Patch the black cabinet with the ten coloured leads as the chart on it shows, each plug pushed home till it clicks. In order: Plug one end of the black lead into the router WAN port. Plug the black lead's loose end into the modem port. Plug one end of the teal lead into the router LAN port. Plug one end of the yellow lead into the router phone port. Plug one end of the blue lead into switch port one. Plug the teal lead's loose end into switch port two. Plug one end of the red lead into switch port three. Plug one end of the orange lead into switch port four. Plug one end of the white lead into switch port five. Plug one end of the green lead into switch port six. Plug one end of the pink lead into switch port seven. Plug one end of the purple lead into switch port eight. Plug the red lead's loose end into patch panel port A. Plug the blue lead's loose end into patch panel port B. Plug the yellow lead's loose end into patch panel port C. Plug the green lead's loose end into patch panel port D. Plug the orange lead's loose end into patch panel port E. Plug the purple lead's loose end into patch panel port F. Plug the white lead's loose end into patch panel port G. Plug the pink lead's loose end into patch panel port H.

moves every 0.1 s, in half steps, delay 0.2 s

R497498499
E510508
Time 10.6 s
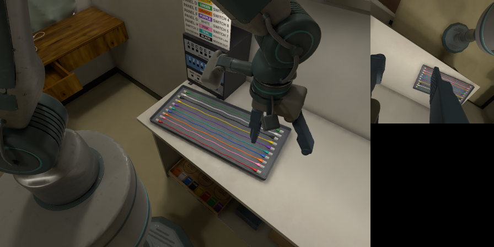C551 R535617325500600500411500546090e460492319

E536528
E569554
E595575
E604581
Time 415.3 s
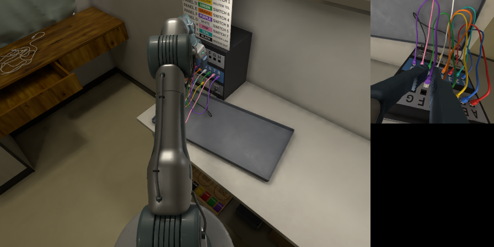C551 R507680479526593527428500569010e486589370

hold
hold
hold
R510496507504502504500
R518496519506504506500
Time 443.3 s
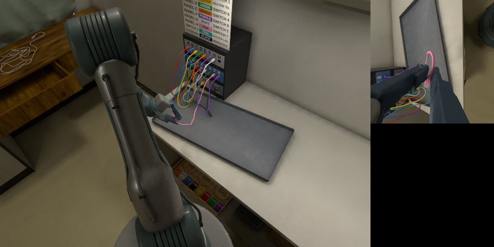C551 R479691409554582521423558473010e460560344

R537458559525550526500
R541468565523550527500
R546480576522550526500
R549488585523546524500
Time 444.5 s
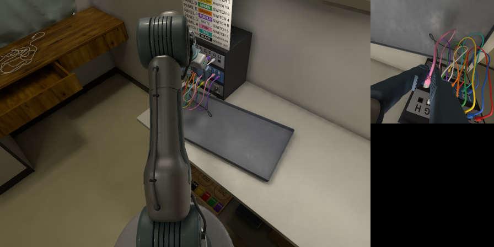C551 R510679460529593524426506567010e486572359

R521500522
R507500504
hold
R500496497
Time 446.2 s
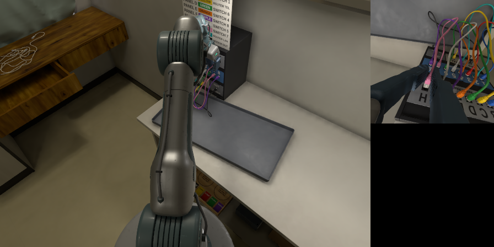C551 R521680474527593524429502571010e493585368

R507498504
R506496503
hold
hold
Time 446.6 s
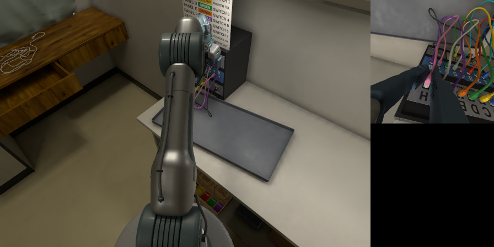C551 R523680475527593524429502571010e494587369

hold
R506496503
R510496507
R513496510
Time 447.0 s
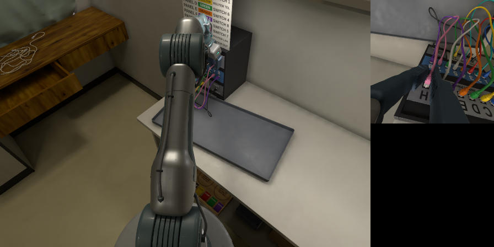C551 R523680475527593524429502571010e494588369

R514496511503500500500
hold
hold
hold
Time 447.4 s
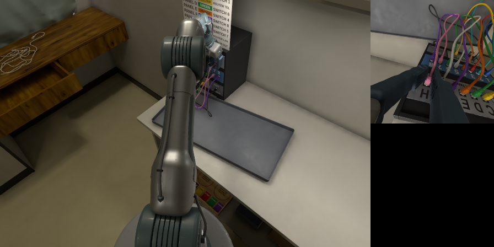C551 R524680477527593525430502571010e495590370

R510494507
R513494510
hold
R511494508
R506494503
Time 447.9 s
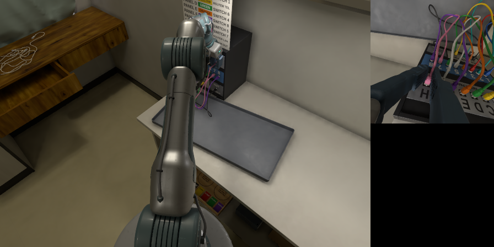C551 R524680477527593524430502571010e495591371

R501494496
R500494494
R500494494
hold
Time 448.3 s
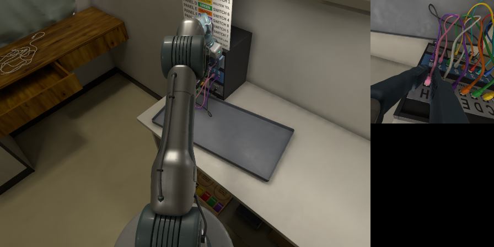C551 R524680477527593525429501571010e495590370

hold
R500494494500502500510
R500494494500502500506
hold
hold
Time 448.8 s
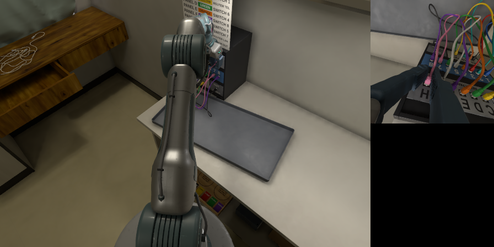C551 R524680477527593525429501571010e495589370

R497490494
R493480493
R489462489
R483442483
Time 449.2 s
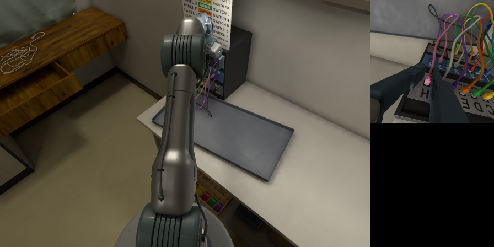C551 R524679476527593525430501571016e495589370

R474426472501500499534
R463422455501500496500
R455424441503502492500
R451434431506502489500
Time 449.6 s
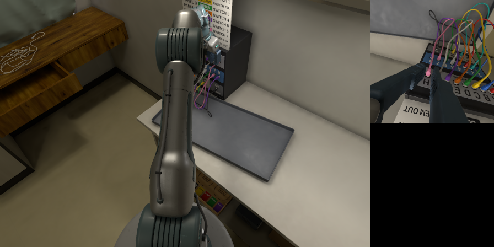C551 R521669473527593525430501571019e492581365

R448444425510502487500
R448452422513502487500
R446458421514500489500
R444466420515496490500
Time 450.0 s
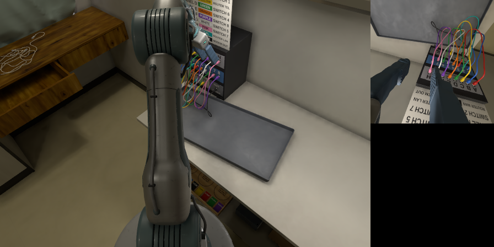C551 R510655460535589530431503572050e485563351

R457476435514496494500
R479486465
R496496490500500500500
R500500500
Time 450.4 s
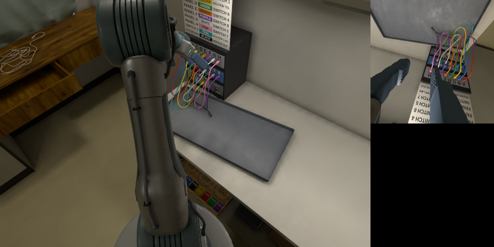C551 R499648445540582540429500571050e479550334

hold
hold
hold
hold
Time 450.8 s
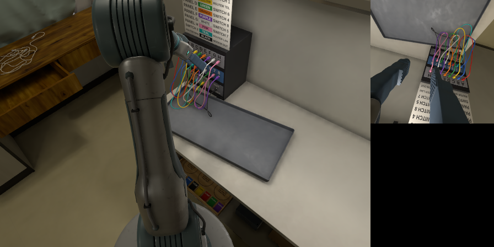C551 R499648444540582540429500571050e479549333

hold
hold
hold
hold
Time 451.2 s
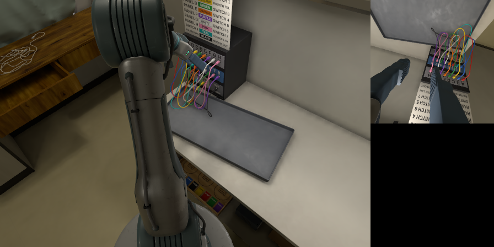C551 R498648444540582540429500571050e479549333

hold
hold
hold
hold
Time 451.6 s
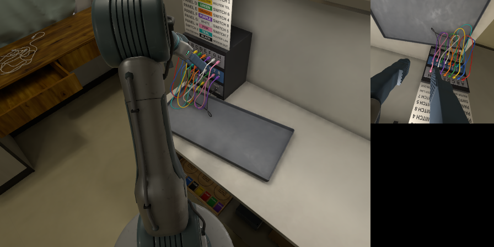C551 R499648444540582540429500571050e479549333

done
